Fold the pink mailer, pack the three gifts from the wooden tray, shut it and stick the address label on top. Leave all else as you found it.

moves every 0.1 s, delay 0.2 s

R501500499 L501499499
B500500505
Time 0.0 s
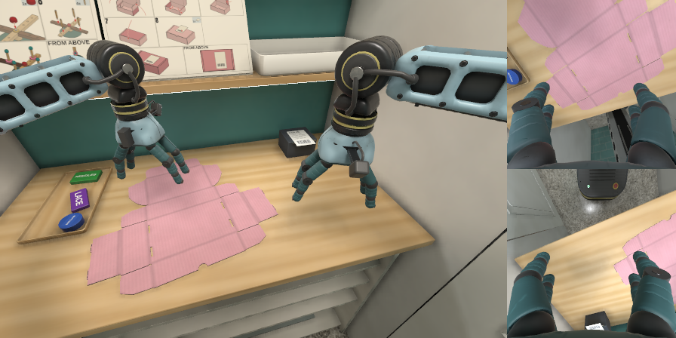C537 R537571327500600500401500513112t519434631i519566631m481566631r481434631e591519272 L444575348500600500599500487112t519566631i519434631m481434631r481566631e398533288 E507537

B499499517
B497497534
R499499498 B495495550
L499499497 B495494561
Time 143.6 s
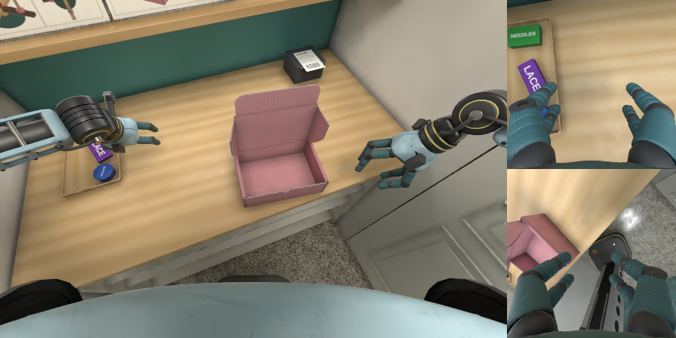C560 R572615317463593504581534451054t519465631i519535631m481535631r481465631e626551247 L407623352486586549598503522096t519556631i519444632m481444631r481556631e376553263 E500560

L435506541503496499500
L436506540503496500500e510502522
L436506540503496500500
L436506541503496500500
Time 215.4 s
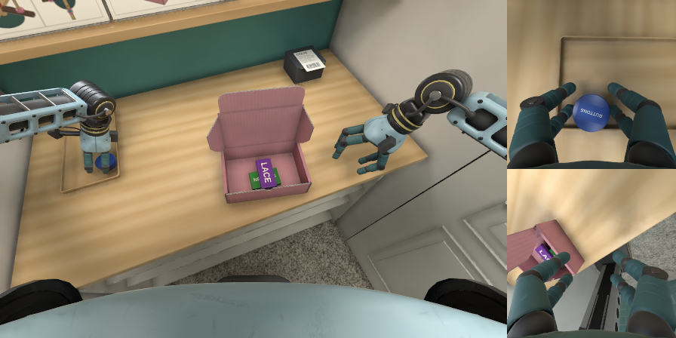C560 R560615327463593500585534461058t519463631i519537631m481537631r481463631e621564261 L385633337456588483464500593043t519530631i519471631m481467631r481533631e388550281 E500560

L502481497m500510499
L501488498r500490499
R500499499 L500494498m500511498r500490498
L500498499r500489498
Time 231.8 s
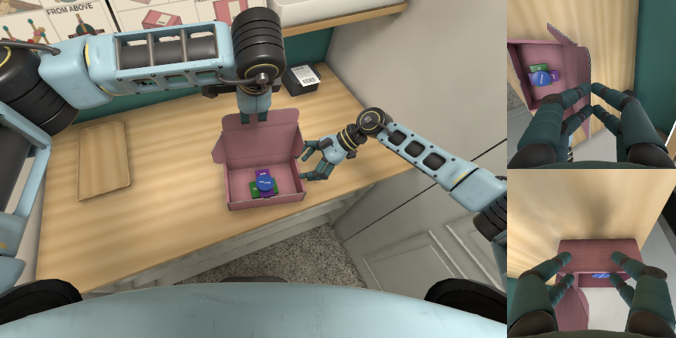C560 R538643337437577492513500401054t519465631i519535631m481535631r481466631e605583275 L498592344494590543487456589000t519506631i519494631m481496631r481508631e426547305 E500560

L503505476t500491496i500513493m500512493r500488494
Rm500508500 L504507475t500479488i500530480m500529480r500471481
Rr500497500 L503508476t500469478i500541462m500541462r500459464
L503512477501500500500t500469477i500542460m500541460r500459462
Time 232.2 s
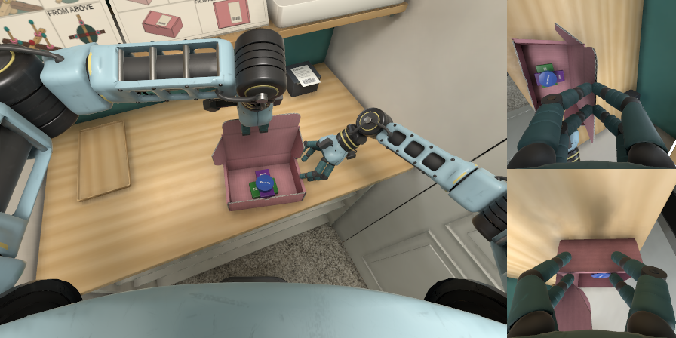C560 R538644338437578492513500401054t519465631i519535631m481535631r481465631e604583275 L499594336494590544487456589000t519505630i519495630m481497630r481507630e426548306 E500560

L503516480504500501500i500542460r500459463
L502522485506500501500t499469478
L500527494509500501500
L499532504508500501500i500543460
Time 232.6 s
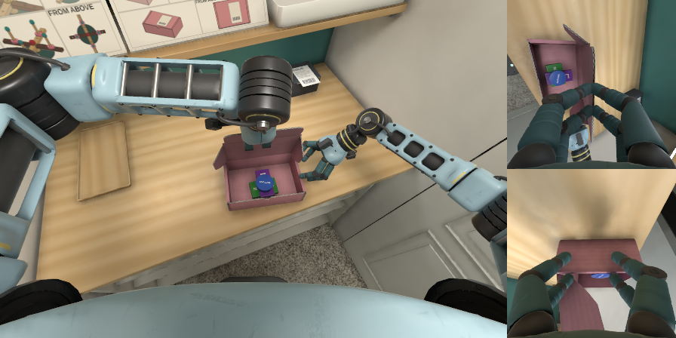C560 R538644338438578492513500401054t519465631i519535631m481534631r481464631e604583276 L500596329493588548487452587000t519504629i519495630m481497630r481506629e428549307 E500560

Rm500510501r500500501 L498533512m500541461
Rr500500501 L498528514502500500500t500471481i500541464m500539465r500461468
L498525513t500474484i500538470m500535471r500466474
L498523513t500477487i500534476m500531477r500470480
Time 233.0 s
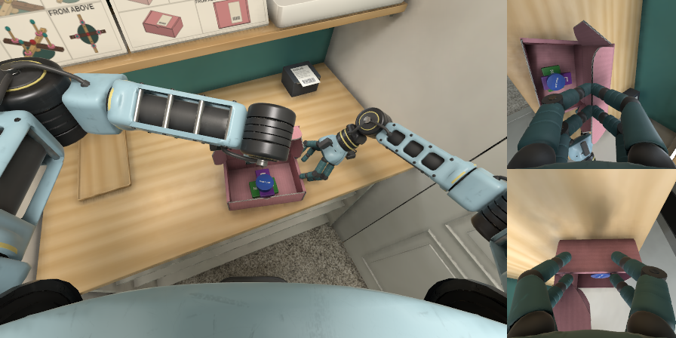C560 R538644338437578492513500401054t519465631i519535631m481537631r481465631e604583275 L500606330492583555488445582000t519504629i519495630m481498630r481505629e429553306 E500560

Rm500506500 L498523513t500479488i500533477m500530478r500471481
L497521513t500478487i500535475m500532476r500470479
L497516514t500477486i500536474m500533475r500468478
L498510511t500477485i500537472m500534473r500467476
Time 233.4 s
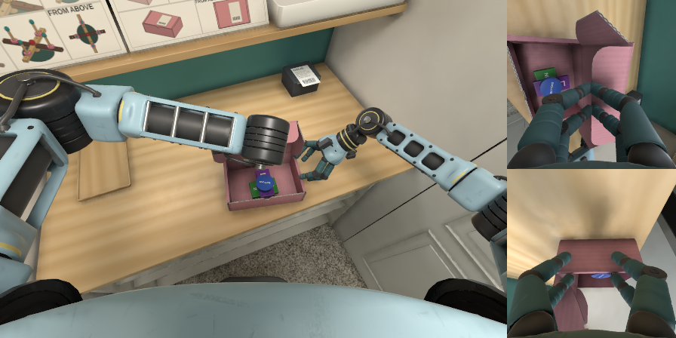C560 R538644338437578492513500401054t519465631i519535631m481537631r481465631e604583275 L499615335492583555488444582000t519504630i519494631m481497631r481506630e428556305 E500560

Rm500505501 Lt500476484m500535472r500467475
L500500500t500475484i500538470m500536471r500466474
Rr500497502 L501494493t500475483i500539469m500536470r500465473
Rm500505501 L502487486t500474483i500539468m500537469r500464472
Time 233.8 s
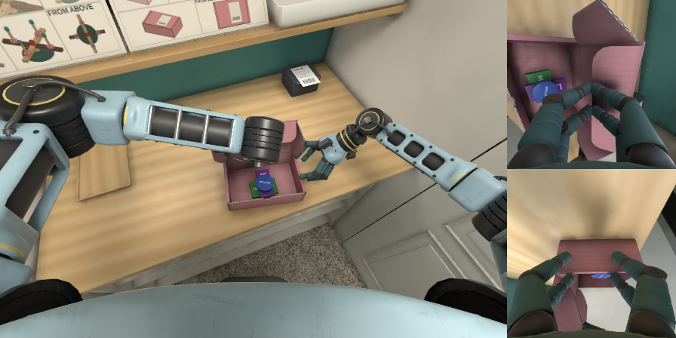C560 R538644338437578492513500401054t519465631i519535631m481537631r481465631e604583275 L499617337492583555488444582000t519504630i519494631m481497631r481506630e428557305 E500560

L502480481498500500500t499473482i500540467m500538468r500464471e501488502
L502474481496500500500t499473482i500541466m500538467r500463470e500486502
Rm500504500r500497501e498500503 L502469485493500499500t500472480i500541464m500539465r500462468
L501468491491500499500i500542463m500540464
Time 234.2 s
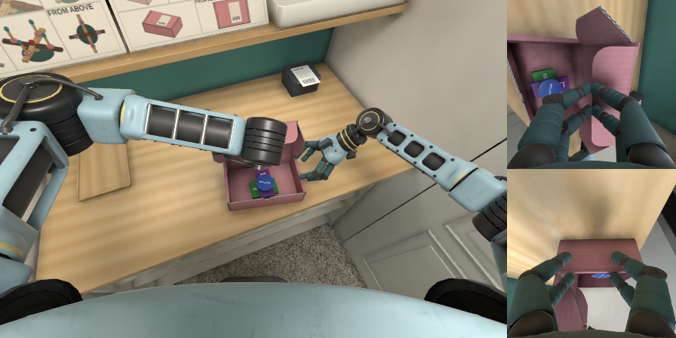C560 R538643337437577492513500401054t519465631i519535631m481536631r481465631e605583275 L499612332493584554488445583000t519504630i519495631m481497631r481506630e428554306 E500560

L500468496490500499500t500471479i500543462m500540463r500461466
L500475498492500499500i500543461m500541462r500460465
Rm500503501 Lt499470478i500544460m500541461r500460464
L500495500t500475483i500539468m500536469r500465472
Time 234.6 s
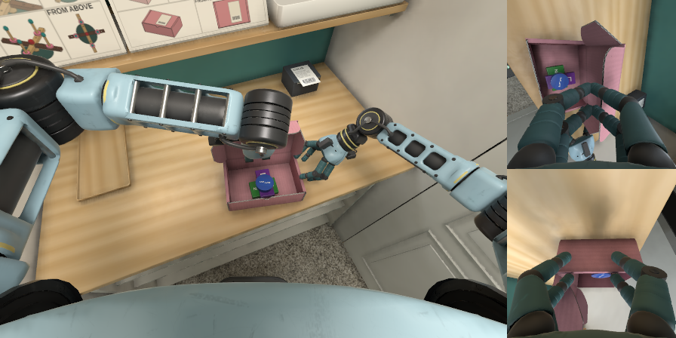C560 R538643337437577492513500401054t519465631i519535631m481536631r481465631e605582275 L500600329494589544487455588000t519504630i519495631m481497631r481506630e427549306 E500560

Lt500480487i500532477m500530477r500472480
Lt500486491i500524484m500522485r500480487
Rm500503500 Lt500492496i500515492m500513492r500489494
Rr500497500 Lt500499499i500505497m500503497r500499498
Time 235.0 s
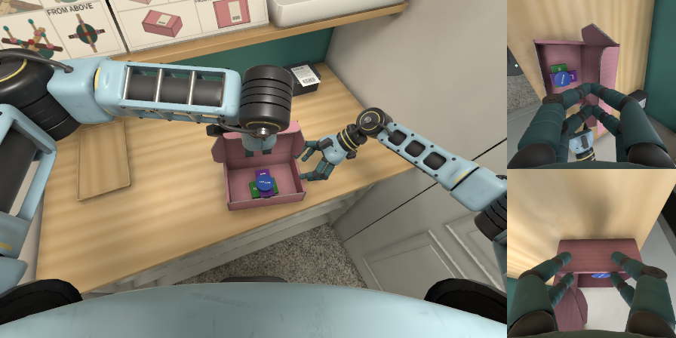C560 R538643337437577492513500401054t519465631i519535631m481536631r481465631e605582275 L500599329494590543487456589000t519505630i519494631m481496630r481507630e427549306 E500560

Rm500502500 Lt500500499i500503498m500501498r500501499
L499501501t500500499i500503498m500501499
Li500503498
Lm500502499
Rm500502501
Rr500498501 Lt500502501i500498501m500497501r500503502
hold
R500508498500500498500 L499499500t500512501i500487501m500486501r500510501
R500506498506500498500r500498502 L496491500499502498500t500520500i500479500m500479500r500517500
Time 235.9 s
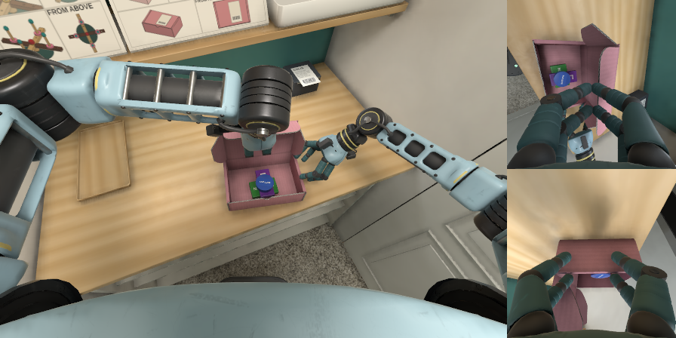C560 R538643337437578491513500401054t519465631i519535631m481536631r481464631e605582275 L500599329494590543487456589000t519508630i519493631m481494630r481510630e427549306 E500560

R499504497511500499500 L492483500497506496500t500516500i500483500m500483500r500514500
R498503498513497500500m500501501 L484479503495510494500
R498504498512495500500r500499500 L475482507493513493500t500502500i500497500r500503500
R498506499504495499500 L467493514492515492500m500499500
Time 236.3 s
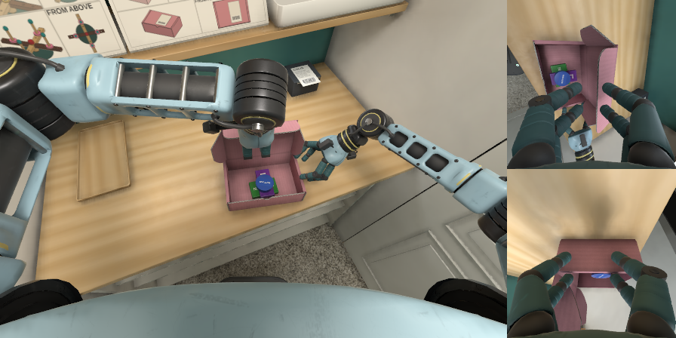C560 R538643337437578497513506401054t519465631i519535631m481536630r481464632e607582272 L498595329498591541490459590035t519526631i519475631m481476631r481525631e421547304 E500560

R498509500496497497500m500502502 L461504519492516491500t500499500
R498511501492498497500r500500499 L458512522492516491500i500501500m500501500r500499500
R499512500492499496500m500503502 L457514523493515491500
R500513499495499497500 L458515523493515491500
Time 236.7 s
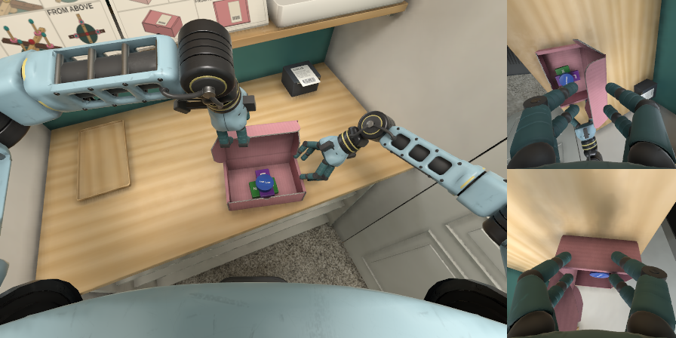C560 R538643337437578494517507402054t519465631i519535631m481535631r481464632e605582275 L487593334515594531503468595036t519526631i519474631m481474631r481526631e403550296 E500560

R500513498 L459516522493515492500t500499500i500501500m500501500
R501513498m500502502 L464519519494513493500
R501513498 L472523515495511494500
L481529508497508496500
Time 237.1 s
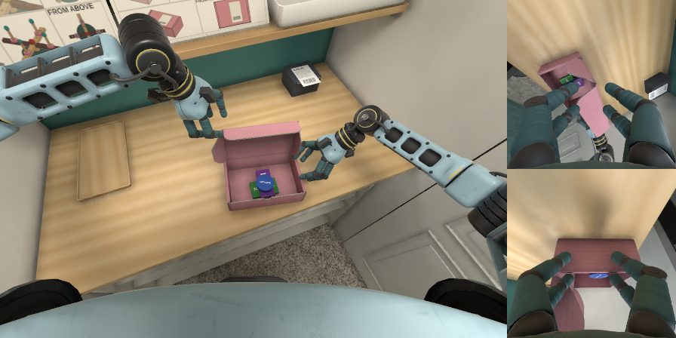C560 R538644337438577487519499402054t519465631i519535631m481535631r481464631e603583277 L471600342531594517520476595034t519525631i519475631m481475631r481525631e393555288 E500560

L489532503499505497500
L494530500500503498500
L498525499
L504515500500501500500
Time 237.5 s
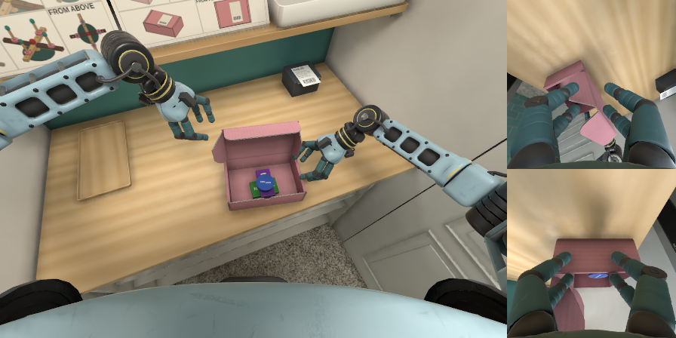C560 R538644337438577487519498402054t519465631i519535631m481536631r481464631e603583277 L466609344537592512526478594034t519525631i519475631m481475631r481525631e391559284 E500560

Rr500500499 L510507501
Rr500501500 L515503501
Rm500501502 L518503499
L519504498501501501500
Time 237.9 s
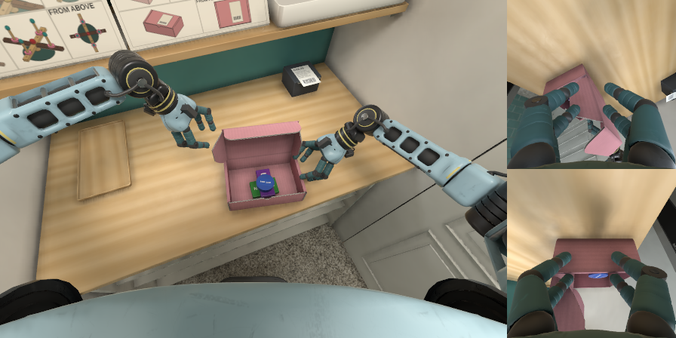C560 R538644337438577486519498402054t519465631i519535631m481536631r481464631e603583278 L468614344537592511527478594034t519525631i519475631m481475631r481525631e392561285 E500560

L519505496
L517505492501501503500
L513505488501502506500
L509503483502503509500
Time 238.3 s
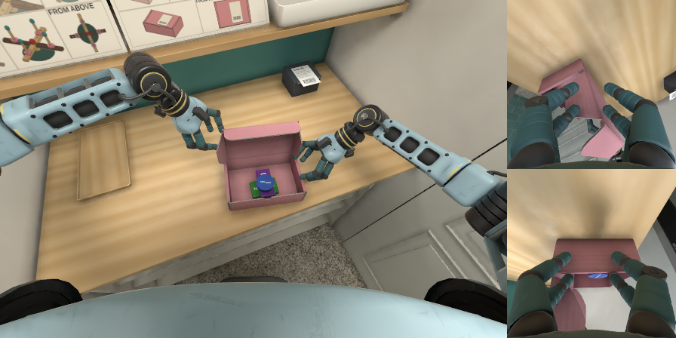C560 R538644337438577486519498402054t519465631i519535631m481536631r481464631e603583278 L474616342536593512528477593034t519525631i519475631m481475631r481525631e395562288 E500560

Rm500500502 L507503480503503510500
L506505478504501509500
R501512498504501498500 L506509475506499509500r500496500
Rm500500503r500499500 L507514473507496507500e500500500
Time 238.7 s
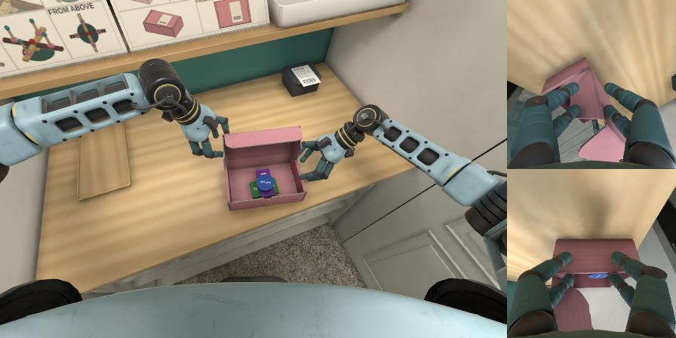C560 R538644337438577485520497402054t519465631i519535631m481536631r481466631e603583278 L476617336526595515533477592034t519525631i519475631m481475631r481530631e397561289 E500560

Rr500498500 L506516473508493506500r500493499e500503499
L505515476506493504500
L504512480504494504500r500493499
L503507488r500492499
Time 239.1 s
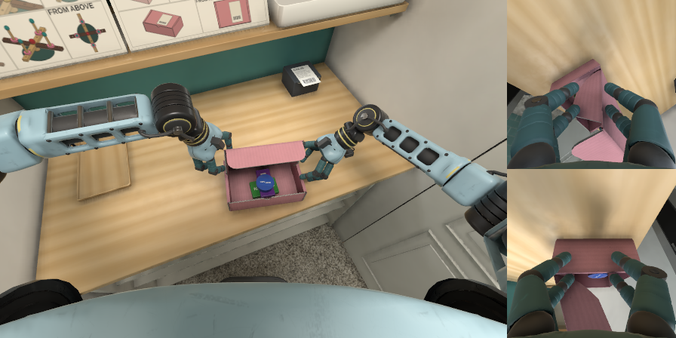C560 R538644337438577486519497402054t519465631i519535631m481535631r481465631e603583278 L477621328518595524530471591034t519525631i519475631m481475631r481528631e396562289 E500560

Rr500498500
Lr500491499
hold
Lm500501500r500491499
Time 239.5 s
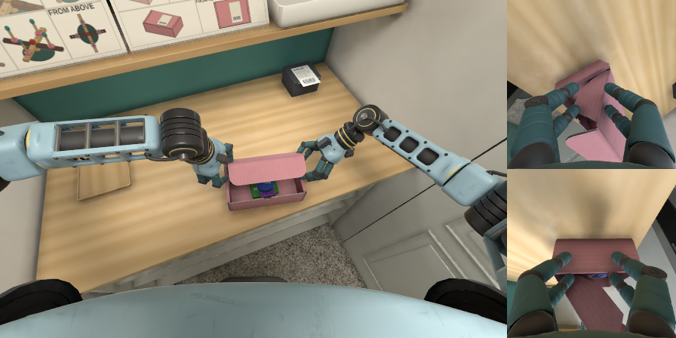C560 R538644337438577486519497402054t519465631i519535631m481535631r481465631e603583278 L478623324515595528526469591034t519525631i519475631m481474631r481527631e397563289 E500560

L500501499t500506500i500494499m500495500r500498499
L499498494495499502500t500515500i500485500m500484500r500509500
L497495487490497503500m500482500r500511500
Rr500497499 L498493483487494504500m500489499r500510499
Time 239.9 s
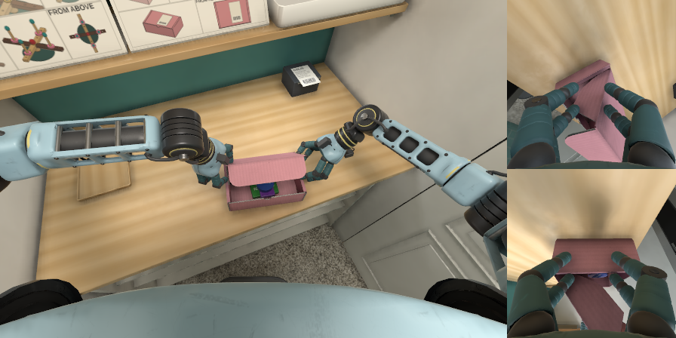C560 R538644337438577486519497402054t519465631i519535631m481535631r481465631e603583278 L478623324515595527526470592040t519528631i519472631m481472631r481528632e397563289 E500560

L499494481486492504500m500497500r500506499
L501496482486491503500m500501500
Rr500497500 L503498483486489502500
L506501485488488501500r500494500
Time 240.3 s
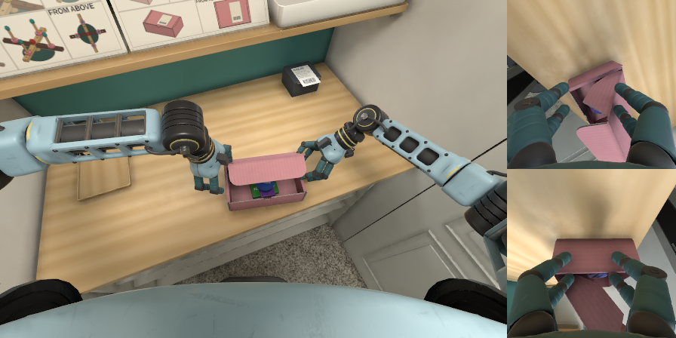C560 R538644337438577486519497402054t519465631i519535631m481535631r481465631e603583278 L477621318509599513520485597063t519540631i519461631m481459631r481545631e399562291 E500560

R501512499r500496501 L510503487490488501500r500492500
R501510499 L519505491495488500500r500490500
R501508499 L530507495499488500500r500488500
R501506499505503498500 L543508499502489502500r500489500
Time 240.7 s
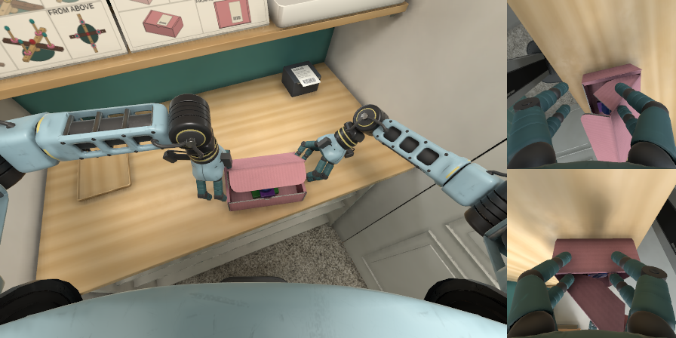C560 R538644337438577486519497402054t519465631i519535631m481535631r481465631e603583278 L479622312507600500505499600063t519540631i519460631m481460631r481547630e403564293 E500560

R502505498505504498500 L551509501503490503500r500490501
R502505498504506499500m500501501 L556509503504491504500
R503506498503506499500 L555509504505492504500
R502507499502505499500 L547512508505495504500
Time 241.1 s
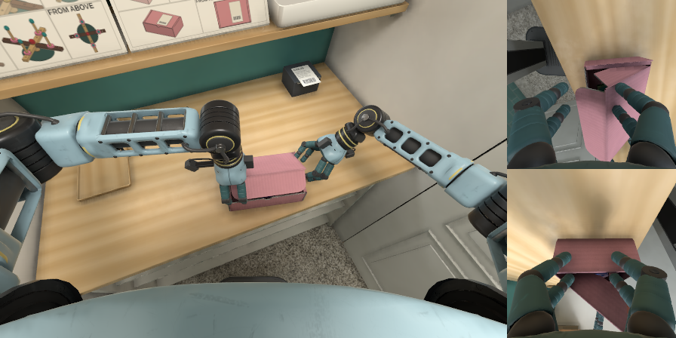C560 R538643336438578489516499401054t519465631i519535631m481535632r481465632e604582275 L496624312503600504490497599064t519540631i519460631m481460631r481538631e419567300 E500560

R502507499500503498500m500500499r500496500 L536516513506497502500r500497500
Rm500499499 L521519517505499501500r500499500
Rr500496500 L508520519504500500500
L500518520r500501501
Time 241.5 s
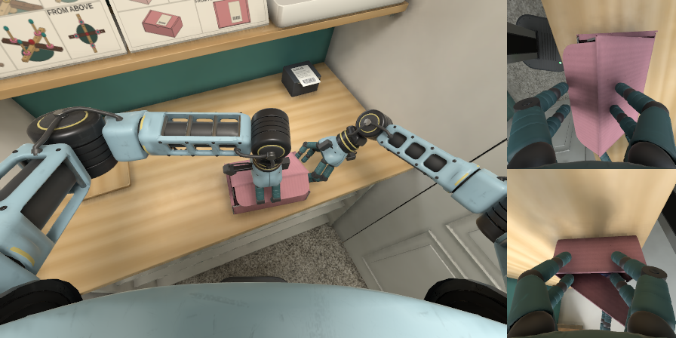C560 R538644337438578493512501401054t519465631i519535631m481536632r481465631e605582274 L508628315498600509485491598064t519540631i519460631m481460631r481536631e434569303 E500560

R501506500r500496501 L497515519r500502501
L498513515502500500500i500503500r500503501
L499511510r500504501
L500510505503500501500i500504500m500501500r500504501
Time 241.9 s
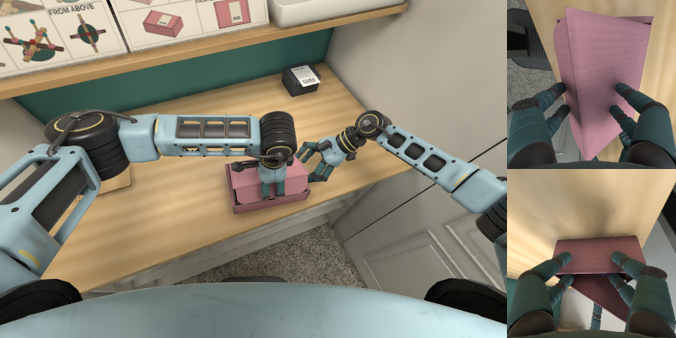C560 R538644337438578494512501401054t519465631i519535631m481535632r481464630e605583275 L509633322499599512485488598067t519540631i519457631m481459631r481536631e435570303 E500560

L500510501i500504500r500504501
L500511499500501500500i500505500
Rr500497502 L500511499497501500500
L499510499496500500500
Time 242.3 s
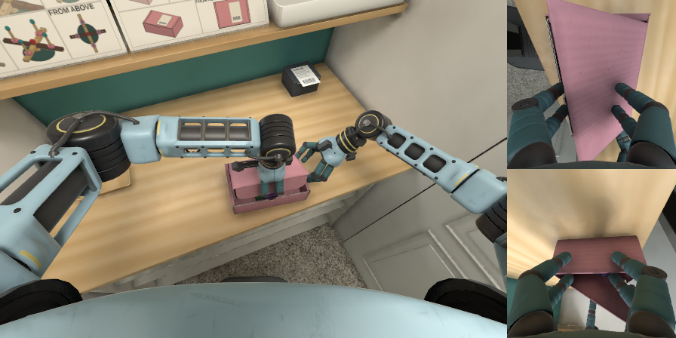C560 R538644337438578494512502401054t519465631i519535631m481535632r481464630e605583275 L509635323498599515485485598066t519541631i519458631m481459631r481540631e435571303 E500560

Li500504500
Lm500502500r500497502
Lt500492500i500510499m500509499r500489500
hold
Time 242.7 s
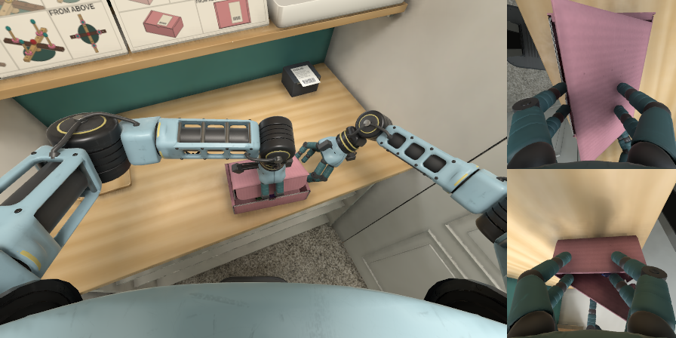C560 R538644337438578494512502401054t519465631i519535631m481535632r481464631e605583275 L509635322499599514485486598067t519543631i519460631m481460631r481543630e435571303 E500560

Rr500497501
L499509501
Li500506500
Lr500491501
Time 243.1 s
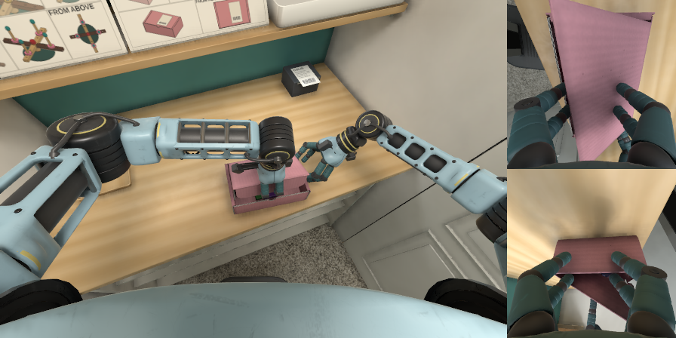C560 R538644337438578494512502401054t519465631i519535631m481535632r481465631e605583275 L509635322499599515485485598061t519541630i519464631m481466631r481540630e435571303 E500560

Lt500496500i500503500m500501500r500493501
Lt500497500i500501500m500499500r500495501
R501505499 L500505500496498500500t500498501i500499500m500498501r500496502
R500504499 L502500501496494500500m500497501r500497502
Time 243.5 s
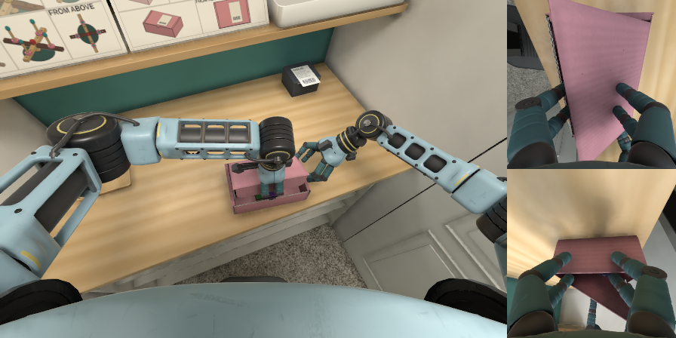C560 R538644337438578494512502401054t519465631i519535631m481535632r481465631e605583275 L509635322499599515485485598061t519541630i519464631m481466631r481540630e435571303 E500560

R500502499 L501498502497493500500t500498500m500498500
R500500498498501499500 L500497504t500497500i500501500r500497501
R501497497498502499500 L499497504t500495500i500504500m500505499r500495500
R503494495497503499500 Lt500496500i500504500m500504500
